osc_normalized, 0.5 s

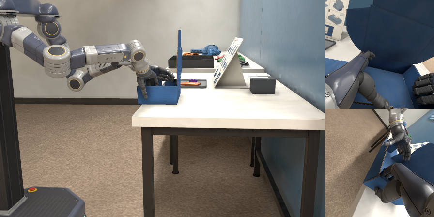R 603 -28 817, 15 6 -99, 0 100 6, 14, tips 17 36 121, 22 65 125, 4 66 124, -13 66 121, -28 65 109. L 628 138 857, 33 -75 -58, -93 -36 -7, 96, tips 16 36 106, 21 -129 107, 4 -130 109, -12 -131 105, -31 -125 83. Base. Camera 853 -1531 1090, -12 97 -21, 99 12 -1

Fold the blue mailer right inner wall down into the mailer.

[-0.002, -0.001, 0.001, 0.003, -0.007, 0.005, 1.00, 0.003, 0.026, -0.003, -0.003, -0.018, -0.003, -0.002, -0.028, -0.005, 0.005, -0.014, 0.003, -0.001, -0.031, 0.000, 0.001, -0.002, 0.000, 0.000, 0.000, 0.000, -1.00, 0.000, 0.000, 0.000, 0.000, 0.000, 0.000, 0.000, 0.000, 0.000, 0.000, 0.000, 0.000, -0.002, -0.005, -0.006, 0.000, 0.000, 0.000]
